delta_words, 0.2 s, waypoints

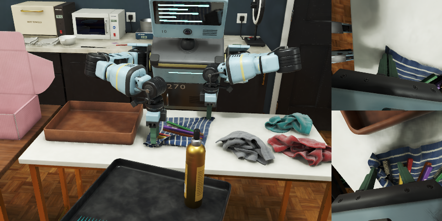R -38 646 1124, 0 100 -1, 15 1 99, 56. L 202 658 1338, 0 100 0, -11 0 -99, 2. Base. Camera 1477, 0 43 90, 100 -1 0

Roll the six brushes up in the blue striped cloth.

R down 10 close 3 L right 0 open 2
